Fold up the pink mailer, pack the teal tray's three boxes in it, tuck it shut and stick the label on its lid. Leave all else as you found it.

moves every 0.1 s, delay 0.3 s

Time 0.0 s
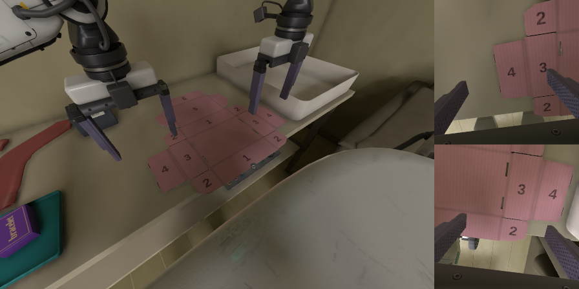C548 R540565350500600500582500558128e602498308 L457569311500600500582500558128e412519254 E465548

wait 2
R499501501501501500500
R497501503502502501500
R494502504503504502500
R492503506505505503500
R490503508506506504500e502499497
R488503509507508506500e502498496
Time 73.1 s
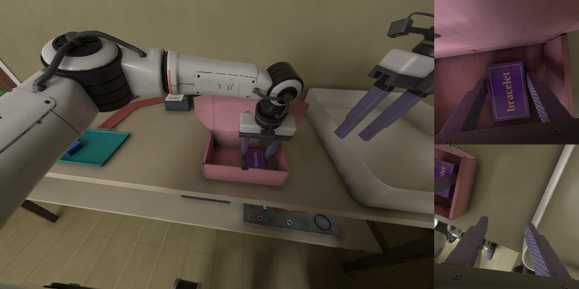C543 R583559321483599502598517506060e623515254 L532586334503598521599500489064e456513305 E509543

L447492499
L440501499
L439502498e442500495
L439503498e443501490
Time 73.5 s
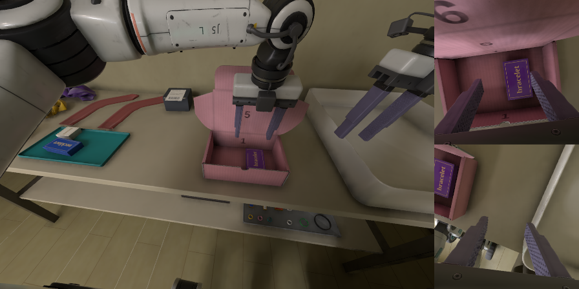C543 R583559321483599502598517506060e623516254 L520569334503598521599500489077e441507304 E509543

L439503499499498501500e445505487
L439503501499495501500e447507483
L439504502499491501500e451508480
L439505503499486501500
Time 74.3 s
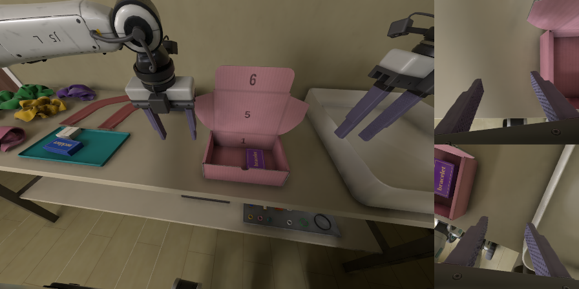C543 R583559321483599502598517506060e623516254 L469571333500598521600499502077e399511293 E509543

L439505507500477501500e475509476
L439504507500478501500e479511478
L439504507500478501500e482510479
L439505507500477501500
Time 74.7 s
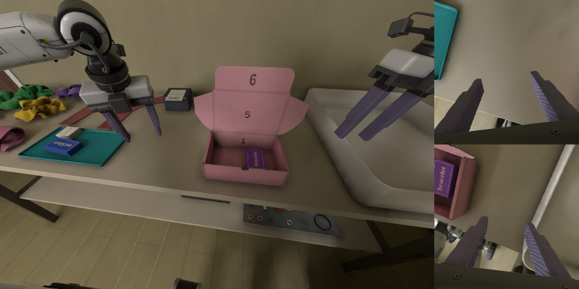C543 R583559321483599502598517506060e624516254 L442573336494598519593499536077e384516282 E509543

L440505507500477501500
L440504507500478501500
L440504507500478501500
L440505506500478501500
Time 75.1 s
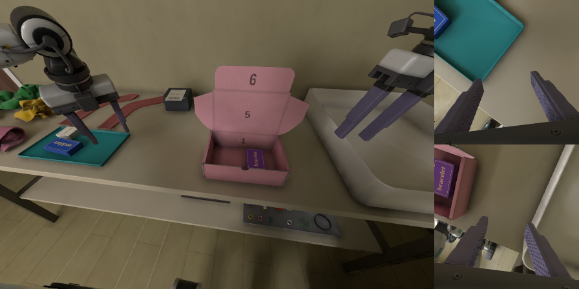C543 R583559321483599502598517506060e623515254 L411575340486598515572499569077e374523270 E509543

L440505507500478501500
L440504508501478501500
L445503507501479501500e502497504
L467502504500487501500
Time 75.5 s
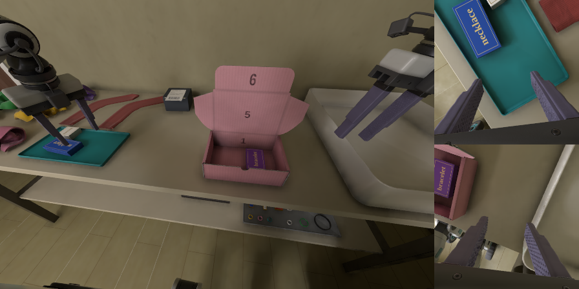C543 R583559321483599502598517506060e623515254 L384577342482598509544500590077e372526267 E509543

L490500502
hold
hold
hold
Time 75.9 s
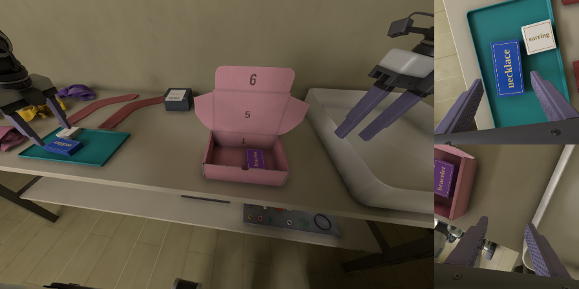C543 R583559321483599502598517506060e624515254 L365579344481598504521500598077e372525268 E509543

hold
L494518503501502500500
L489535504501503500500
L492534502
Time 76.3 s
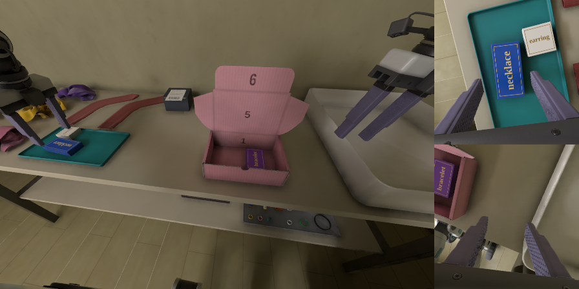C543 R583559321483599502598517506060e623515254 L365578344480598504521500598077e372525268 E509543

L498523501
L501513500
L500507500
hold
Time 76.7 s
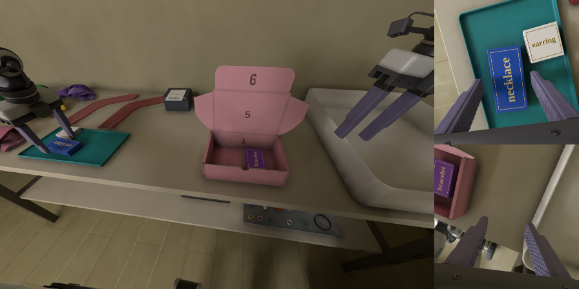C543 R583559321483599502598517506060e624515254 L362589345480598505524500597077e372528267 E509543

hold
L500499500500500500494
hold
hold
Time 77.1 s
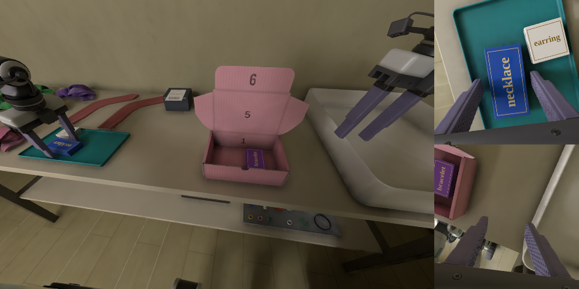C543 R583559321483599502598517506060e623515254 L362593345480598505524500597077e371530267 E509543

L501500500
L501500500500500500494
L500500500
L500500500500500500494
hold
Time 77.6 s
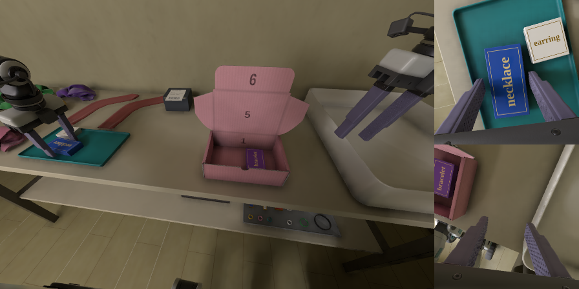C543 R583559321483599502598517506060e623515254 L362593345480598505524500597065e371529267 E509543

L500500500500500500494
hold
L500500500500500500494
hold
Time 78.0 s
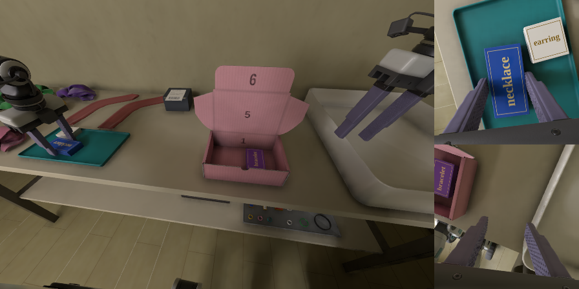C543 R583559321483599502598517506060e623515254 L362593345480598505524500597055e371529267 E509543

L500500500500500500494
L500496500
L500489500
L500481500
L500477500
L500484500
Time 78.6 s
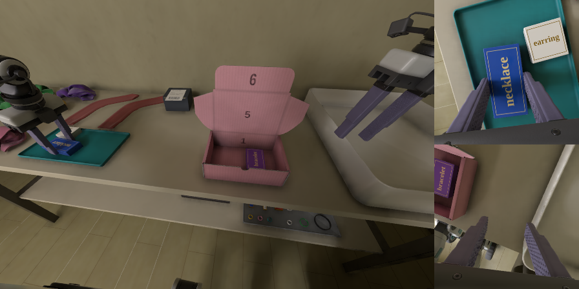C543 R583559321483599502598517506060e623515254 L362591345480598505524500597054e371529267 E509543

hold
hold
L500500500
L504498499500501500500
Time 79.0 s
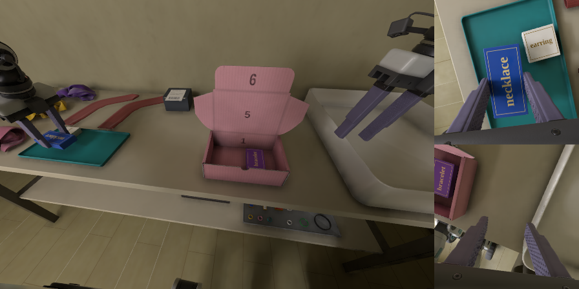C543 R583559321483599502598517506060e623515254 L362585345480598505524500597053e372528267 E509543

L524490497500509500500
L545482494500517500500
L554478493499520500500
L556479492499520499500e503490503
L557482492499521499500
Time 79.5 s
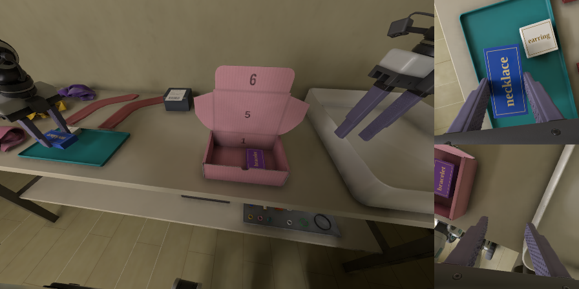C543 R583559321483599502598517506060e624515254 L367583345480598507529499596053e371528266 E509543

L558485492500522499500
L559490492500522499500
L560495492499522500500
L561498492499523500500e512488516
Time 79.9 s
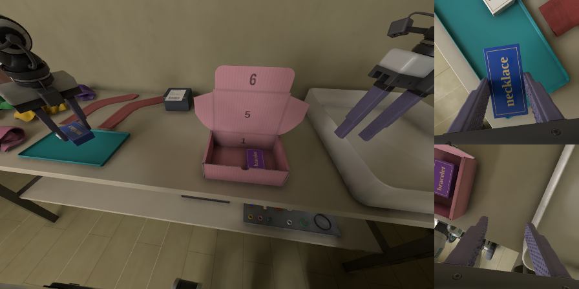C543 R583559321483599502598517506060e623515254 L391574342482598512558500582053e372524267 E509543

L561499492499523499500e514487517
L561499492500522499500e517488519
L561499492500522499500e520488521
L560499492500523499500e523488522
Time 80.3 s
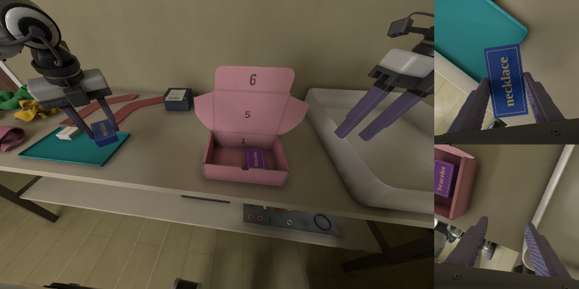C543 R583559321483599502598517506060e623515254 L421571338488598518584501554053e378519275 E509543

L560499492500523499500
L561499492500522499500
L560499493500520500500
L560499495500516500500e539488524
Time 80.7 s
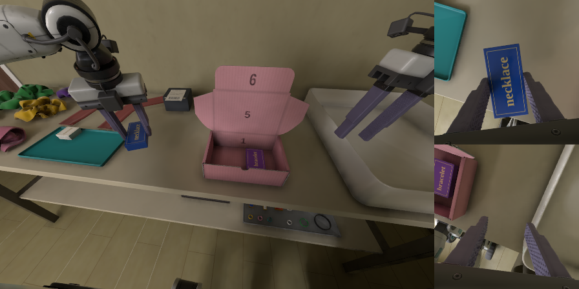C543 R583559321483599502598517506060e623515254 L445571335494598520597500526053e385515282 E509543

L560499497500512499500e543489522
L560499499500507499500e547492521
L560500501500503499500e551492518
L559500502
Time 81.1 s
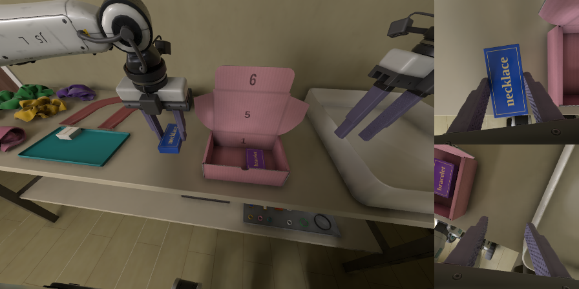C543 R583559321483599502598517506060e623515254 L472570332500598521600501496054e401510293 E509543

L556504502
L542521502
L526538502
L511545502
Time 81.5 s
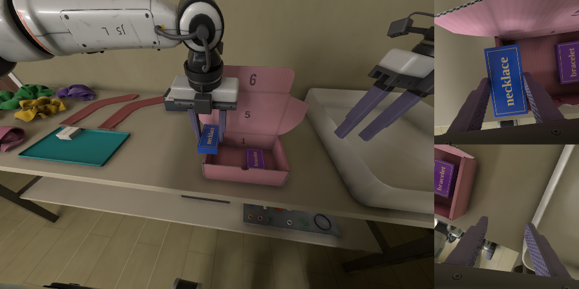C543 R583559321483599502598517506060e623515254 L502570332502598520599501489053e430507303 E509543

L502542501
L499530500
L499517500
R500500500 L500508500
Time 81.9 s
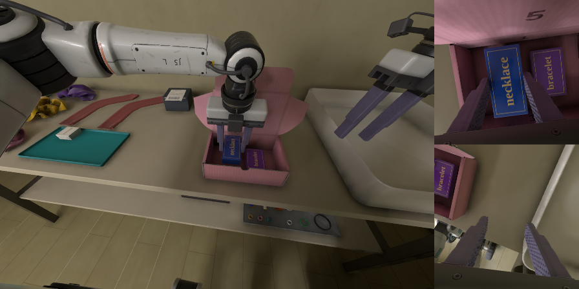C543 R583559321483599502598517506060e623515254 L512584332502598521599500489053e437513306 E509543

L499504500500501500510
L499504500500501500507
hold
hold
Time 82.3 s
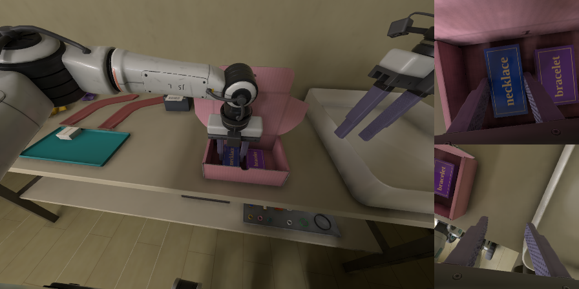C543 R583559321483599502598517506060e623516254 L512593333502598521599500489054e437517307 E509543

hold
hold
hold
hold
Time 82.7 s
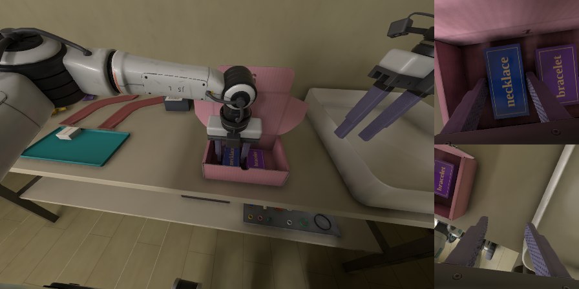C543 R583559321483599502598517506060e623516254 L512594332503598521599500489061e436517307 E509543

hold
L500473500
L499447500500500500516e498474492
L492443500e493471490
L481452500
L462473500
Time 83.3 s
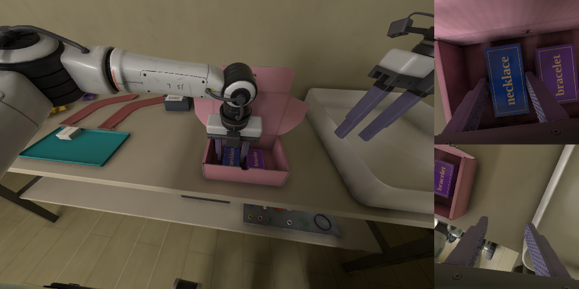C543 R583559321483599502598517506060e623515254 L512589332503598521599500489061e436515307 E509543

L445494500
L438502502500498500500
L438503504500495501500
L438504508500489502500e456506481
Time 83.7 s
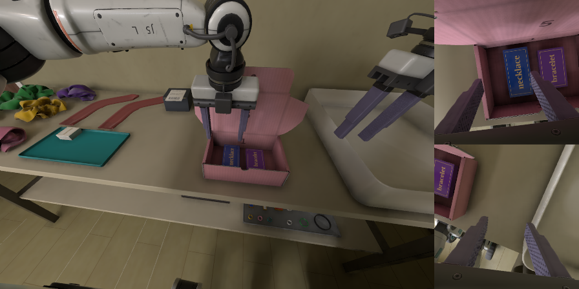C543 R583559321483599502598517506060e623516254 L502569332503598521599500488077e427506302 E509543

L438504511501484502500e461505479
L438504514501481502500e466507480
L438504516501478502500
L439504517502477503500
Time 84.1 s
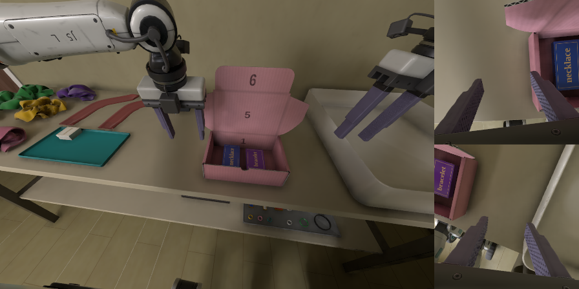C543 R583559321483599502598517506060e623516254 L475570334501598522600500497077e404510295 E509543

L439503517502477503500
L439503516502477503500
L439504516502476503500e484506485
L439504517503477502500e487505487
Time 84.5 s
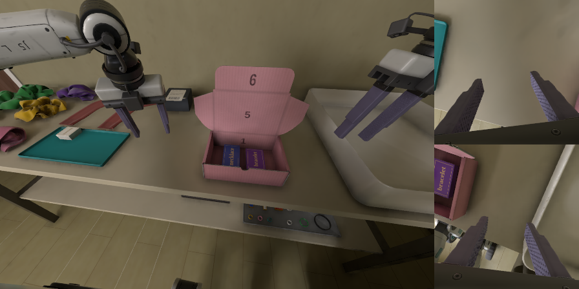C543 R583559321483599502598517506060e623516254 L447572341491597523596502529077e390514286 E509543

L439503517503477502500
L439503516502477503500
L440503516502478503500
L440503517503478502500
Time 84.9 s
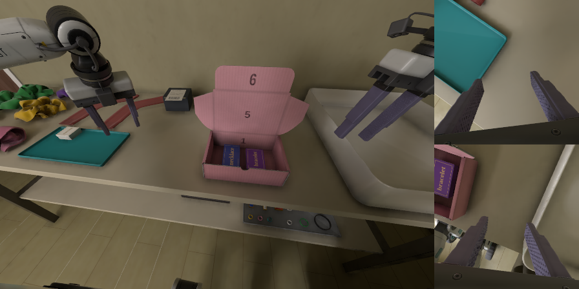C543 R583559321483599502598517506060e623516254 L420574348480596521579503561077e382517279 E509543

L440504517503477502500
L440504517502477503500e507499508
L441503517503478503500
L444502517503479503500
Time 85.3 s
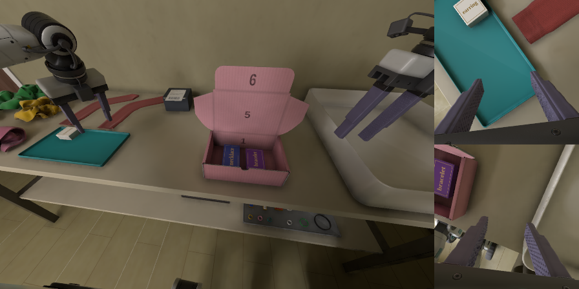C543 R583559321483599502598517506060e623516254 L392575355471595515553503585077e380520278 E509543

L447503516502481502500
L466501511502488502500
L489500505
L500499503501500501500
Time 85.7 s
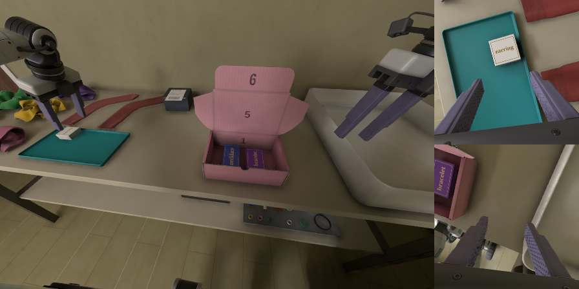C543 R583559321483599502598517506060e623515254 L363577362464593505517501599077e387521286 E509543

hold
hold
hold
hold
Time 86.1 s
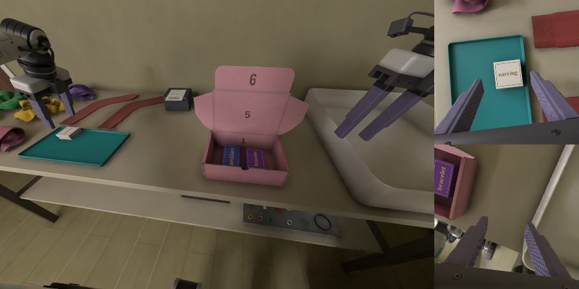C543 R583559321483599502598517506060e623515254 L357577364463593503509500600077e388521288 E509543

L492518500
L486535500500501500500
L490535500
L498523500501501500500
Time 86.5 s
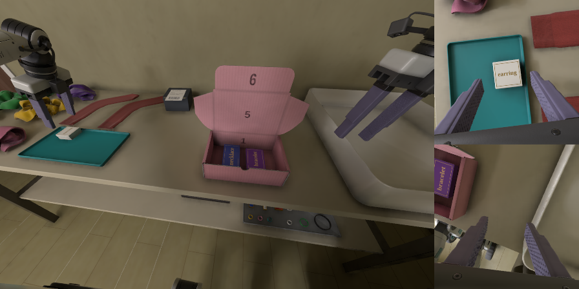C543 R583559321483599502598517506060e623515254 L357578365463593504510500600077e388523287 E509543

L501512500
L500507500
hold
hold
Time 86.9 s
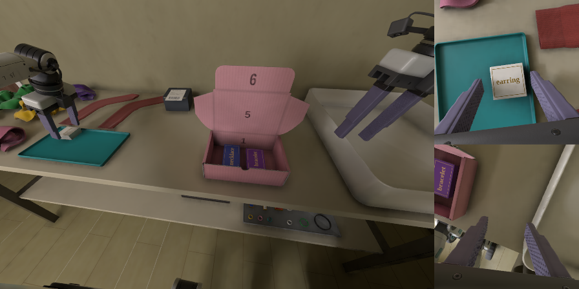C543 R583559321483599502598517506060e623515254 L353590364463593504511500599077e386527287 E509543

L500499500500500500494
hold
hold
hold
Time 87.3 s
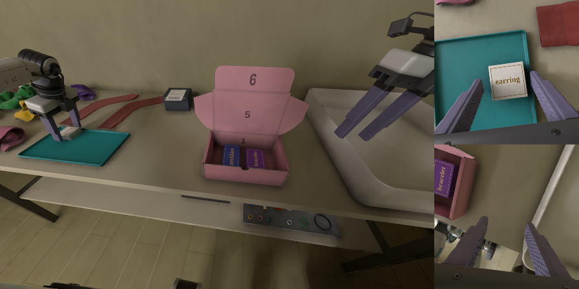C543 R583559321483599502598517506060e623515254 L353592364463593504511500599077e386527286 E509543

L500500500500500500494
hold
L500500500500500500494
hold
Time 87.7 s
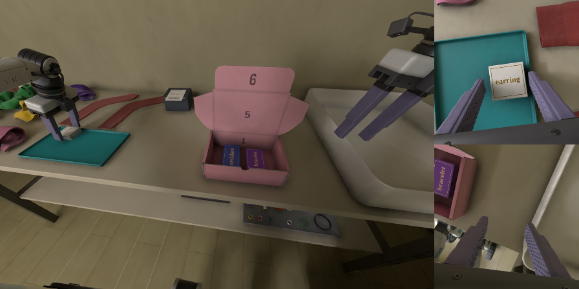C543 R583559321483599502598517506060e623515254 L353592364463593504511500599065e386527287 E509543

L500500500500500500494
hold
L500500500500500500494
hold
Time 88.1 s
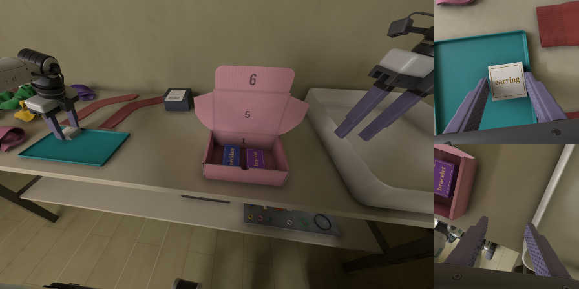C543 R583559321483599502598517506060e623515254 L353592364463593504511500599054e386527287 E509543

L500499500500500500494
L500495500
L500490500
L500482500
L500477500
L500484500
